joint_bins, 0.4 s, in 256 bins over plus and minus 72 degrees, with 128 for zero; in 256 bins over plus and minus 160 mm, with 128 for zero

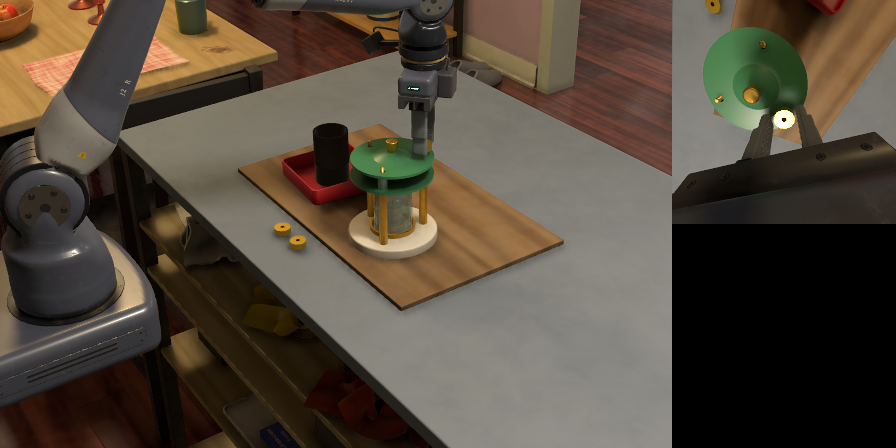R joints 16 41 61 0 78 -146, 579 -151 166, 0 -1 -100, 77 64 -1, 32. Torso joints 528. Base. Camera -214 -1224 842, 44 73 -52, 85 -53 -4

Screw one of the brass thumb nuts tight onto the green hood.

128 128 128 128 128 128 0 128 128 128 128
